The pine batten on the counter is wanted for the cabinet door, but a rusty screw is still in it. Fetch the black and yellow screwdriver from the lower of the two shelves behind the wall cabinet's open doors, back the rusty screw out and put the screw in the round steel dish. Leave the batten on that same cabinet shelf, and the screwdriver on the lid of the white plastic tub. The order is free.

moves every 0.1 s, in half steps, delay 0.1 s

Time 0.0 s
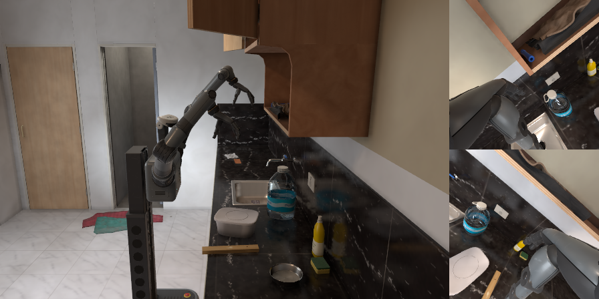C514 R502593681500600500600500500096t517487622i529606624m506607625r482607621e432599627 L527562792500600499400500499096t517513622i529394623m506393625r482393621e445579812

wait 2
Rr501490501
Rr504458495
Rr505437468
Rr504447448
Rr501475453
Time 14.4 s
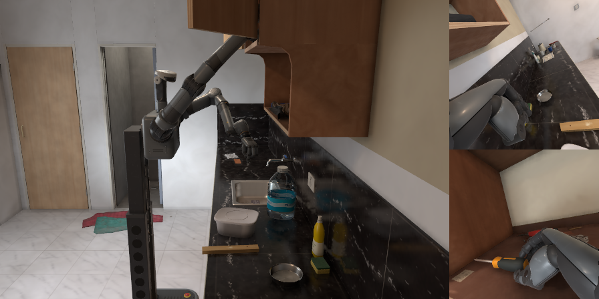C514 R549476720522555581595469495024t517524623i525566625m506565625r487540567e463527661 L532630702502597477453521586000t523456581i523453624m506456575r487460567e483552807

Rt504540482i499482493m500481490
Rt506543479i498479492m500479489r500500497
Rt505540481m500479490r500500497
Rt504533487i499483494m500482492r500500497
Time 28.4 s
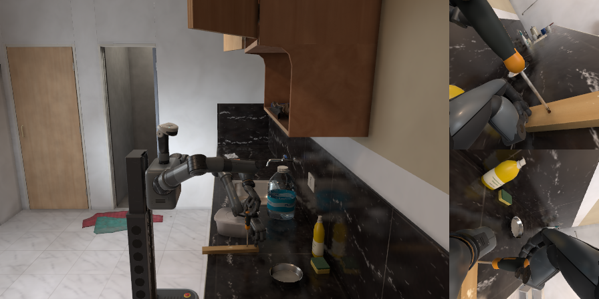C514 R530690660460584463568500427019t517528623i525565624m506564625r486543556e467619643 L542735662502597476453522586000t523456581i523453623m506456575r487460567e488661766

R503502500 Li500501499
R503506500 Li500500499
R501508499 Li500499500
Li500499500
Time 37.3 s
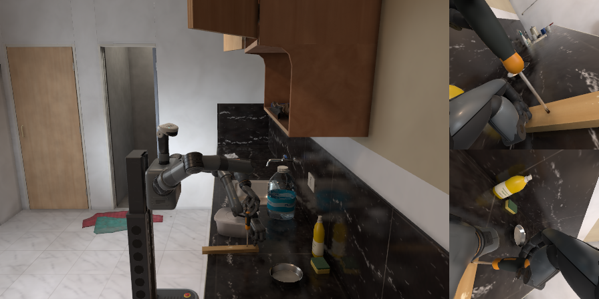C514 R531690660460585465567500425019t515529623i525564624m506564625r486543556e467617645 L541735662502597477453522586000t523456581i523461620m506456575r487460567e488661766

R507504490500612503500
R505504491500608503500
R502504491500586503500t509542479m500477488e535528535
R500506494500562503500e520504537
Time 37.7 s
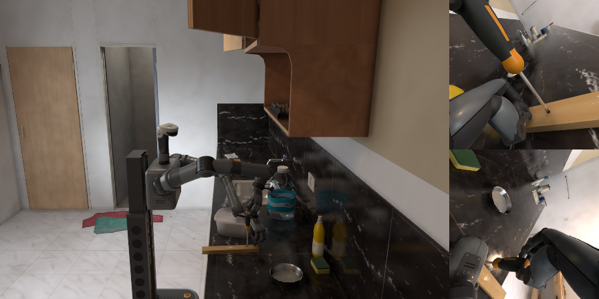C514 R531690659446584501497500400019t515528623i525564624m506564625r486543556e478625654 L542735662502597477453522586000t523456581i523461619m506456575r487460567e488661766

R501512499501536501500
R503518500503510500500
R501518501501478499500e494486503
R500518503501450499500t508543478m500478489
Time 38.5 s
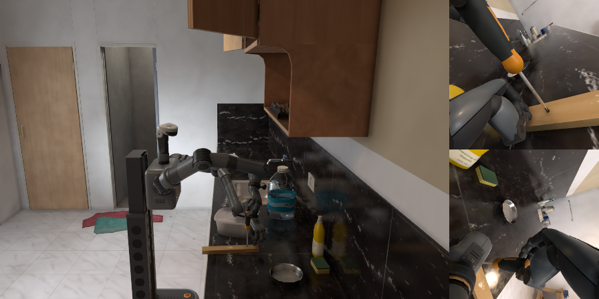C514 R531691661455584470555500417019t516529623i525564624m506564624r486543556e470615652 L541735663502597477453522586000t523456581i523462619m506456575r487460567e488661766

R492518503503380500500e419500401
R492518500503380500500e405514394 L504510498
R489518498503380500500e390544383 Li500502499
R488518495501384501500t505540479i498477491
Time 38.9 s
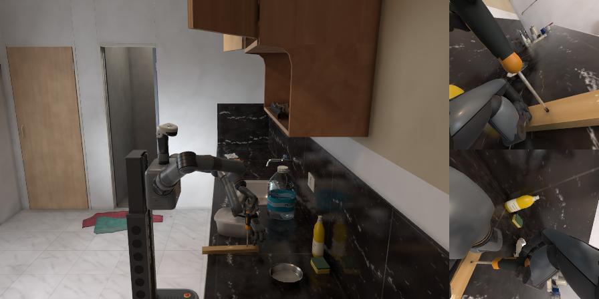C514 R530691661494584446599500489019t518530622i525566625m506565625r486543556e450618630 L541736663502597477453522586000t523456581i523463618m506456575r487460567e488662766

R490516493501404501500
R494516495501432501500 Li500502499
R500510497501472501500
R504504498501504501500
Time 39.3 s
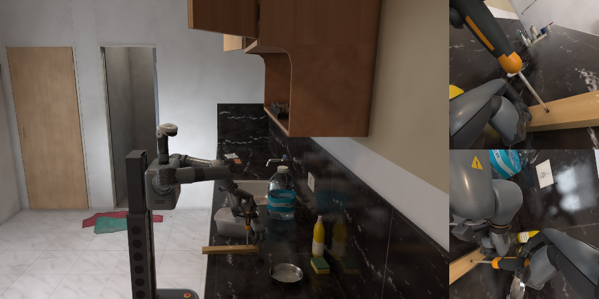C514 R529690661519584450593500536019t519530622i525566625m506565625r486543556e434628618 L541736662502597477453521586000t523456581i523464618m506456575r487460567e488661767

R506502500501510501500
L501508501i500501500
hold
hold
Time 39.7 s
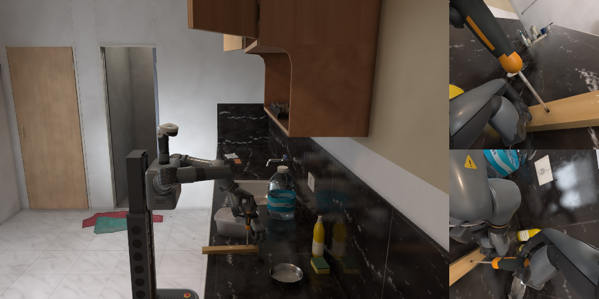C514 R529690661516585449595500531019t518530622i525566625m506565625r486543556e436627619 L541736663502597477453521586000t523456581i523464618m506456575r487460567e488661766

R504504501500522500500
R509504502499550501500
R511504502499576501500e589446568 Li500500501
R513504501499598501500e606450589 Li500499501
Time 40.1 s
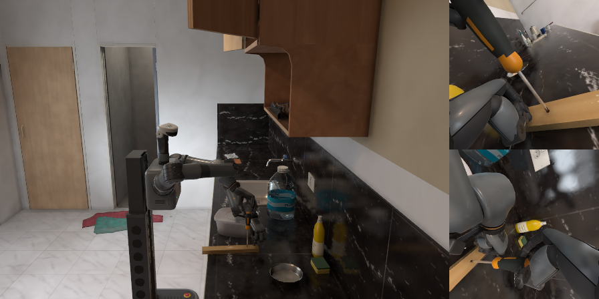C514 R530690661498585447600501498019t517530622i525565624m506565625r486543556e447620627 L541736663502597477453521586000t523457581i523464618m506456575r487460567e488661767

R513504498499608501500e607472596 L501510501
R511504497499612501500e596494591 Li500502499
R511504494500612503500 Lt500498499i500503498
R511504491500610503500 Li500502498
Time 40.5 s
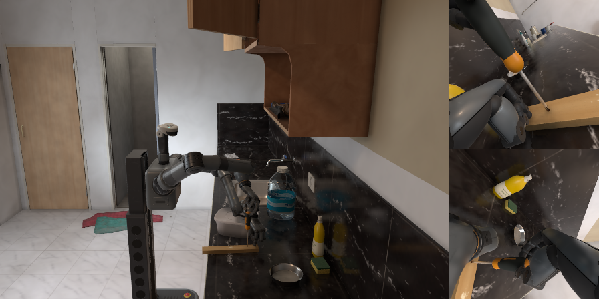C514 R530690661464584460574500433019t516530622i525565624m506565625r486543556e463616641 L541735663502597477453521586000t523459581i523458622m506456575r487460567e488661767

R508504488500610503500 Li500501499
R505504488500608503500e550544538
R502506491500588503500e534526537 Lt501498499i500502499
R501506496501564501500e520506535 L499512501
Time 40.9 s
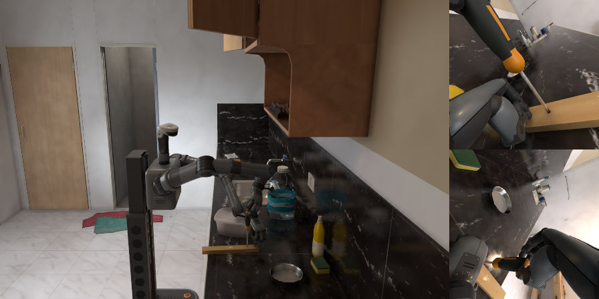C514 R531690659445584502497500400019t515529622i525564624m506565625r486543556e478625654 L542735662502597477453522586000t523457581i523459621m506456575r487460567e488661767

R501510499500534500500t509542479i498480492
R503516500501508499500 Li500502499
R501518501503478500500
R500518503503452500500e484472499
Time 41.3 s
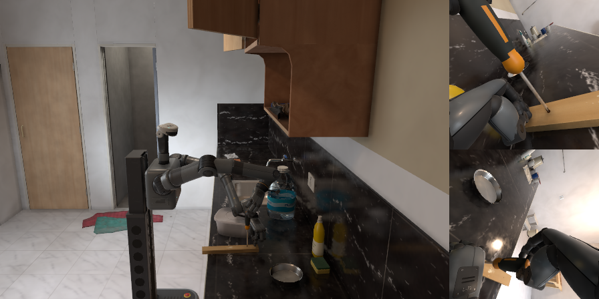C514 R531691660447584507485499401019t514528623i525563623m506564624r486543556e479625657 L542735663502597477453522586000t524456580i523458621m506456575r487460567e488661766

R500518506503420500500t508542479e469456493 Li500503499
R498518509503396500500
R495518509503386500500e441464446 Li500503498
R493518505503382500500e434488415 L501512499i500504498
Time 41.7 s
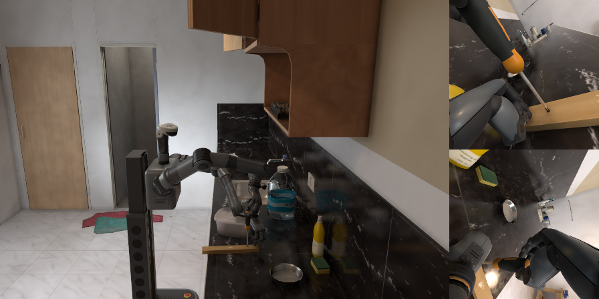C514 R531690661455584470555500417019t517529623i525564624m506564624r486543556e470614652 L541735663502597476453522586000t524456580i523458622m506456575r487460567e488661767

R493518502503380500500e421502400
R490518499503380500500e408520391
R489518498501380501500e392546381
R488516495500384500500 Li500502499
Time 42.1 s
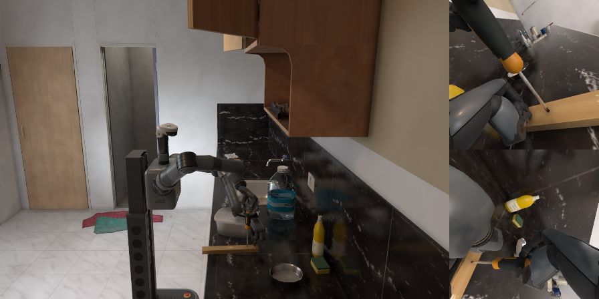C514 R530690661488584448598501478019t517529622i525565624m506564625r486543556e456615636 L541735663502597477453522586000t524456580i523460621m506456575r487460567e488661767

R491516495501404499500
R494514495503432500500
R500508497501472501500 Li500501500
R504504498500504503500
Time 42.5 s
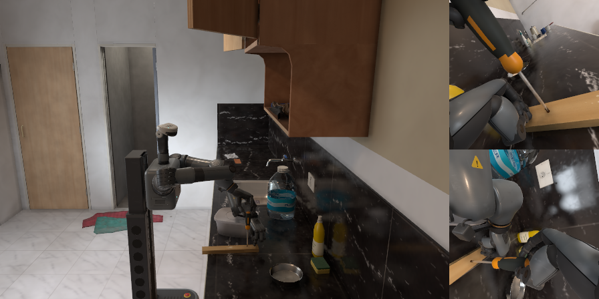C514 R529690661520584450593500536019t518530622i525566624m506565625r486543556e435628618 L541735663502597477453522586000t524456580i523460620m506456575r487460567e488661767

R506502500499510501500
R504502498500504500500 Lt500499500
Li500500499
R503502497 Li500500499
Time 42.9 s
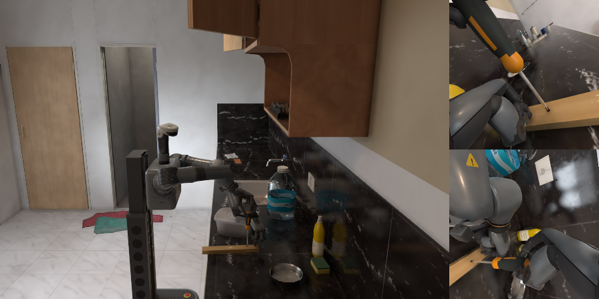C514 R529690661516584449595500531019t518529622i525565624m506565625r486543556e436627619 L542735663502597477453521586000t523458581i523458622m506456575r487460567e488661767

R503502500500502500500
R504502501500522500500
R507504501501546501500 Li500500499
R511504500500576503500e586446569
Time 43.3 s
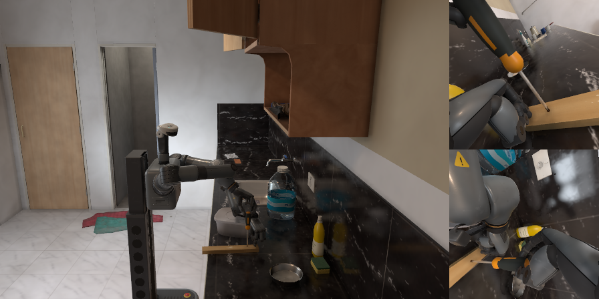C514 R529690661510584447598500519019t517529622i525565624m506565625r486543556e438625620 L542735663502597477453521586000t523458581i523457622m506456575r487460567e488661767

R514504499500598503500e606448592 Li500499500
R514504499499608501500e606470597 Li500498500
R511504497499610501500e597494589 Li500498500
R510504493500612503500e584514577 Li500497501
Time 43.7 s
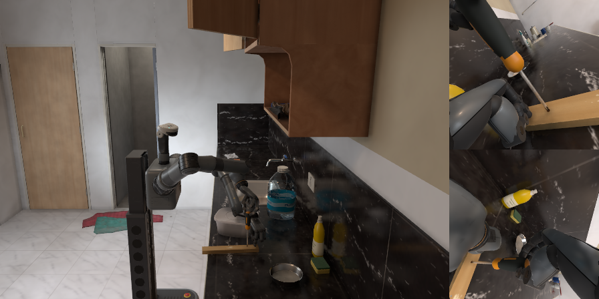C514 R530690661473584454586500449019t516529622i525565624m506565625r486543556e458616637 L541735663502597477453522586000t523458581i523457622m506456575r487460567e488661767

R509504490500612503500 Li500497501
R508504488500610503500 Li500496501
R505504488500606503500 Li500496501
R504506490502586504500e534526534 Li500495501
